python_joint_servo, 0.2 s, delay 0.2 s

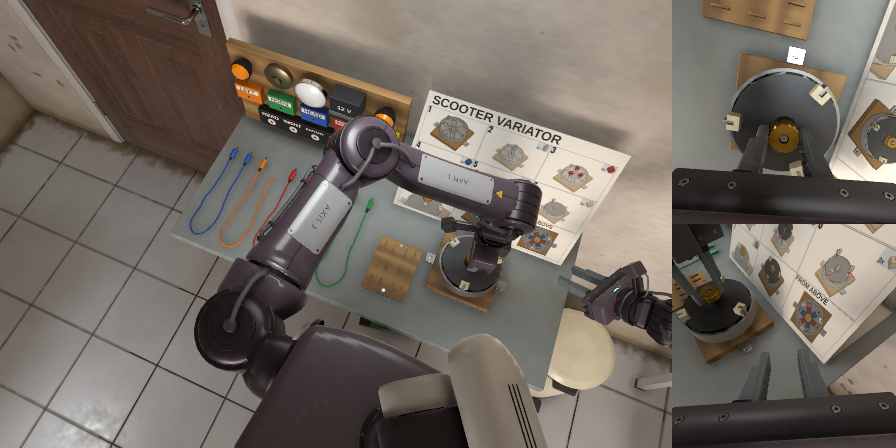R joints 80 67 -108 96 -23 22 -121, 541 -207 117, 32 69 -66, 91 -42 0, 29. L joints 95 2 -117 77 -65 11 90, 491 -18 90, 0 1 -100, 97 23 0, 32. Torso joints 792. Base. Camera 28 48 1093, 35 22 -91, 50 -86 -1
right.servo_j([1.392, 1.163, -1.880, 1.669, -0.397, 0.385, -2.118])
right.gripper.move(0.029)
left.servo_j([1.664, 0.036, -2.047, 1.349, -1.131, 0.186, 1.564])
left.gripper.move(0.032)
torso.move(0.792)
base.move(0.000, 0.000, 0.000)

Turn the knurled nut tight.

right.servo_j([1.385, 1.159, -1.882, 1.663, -0.390, 0.386, -2.121])
left.servo_j([1.775, -0.023, -2.222, 1.395, -0.948, 0.303, 0.795])
left.gripper.move(0.024)
torso.move(0.795)
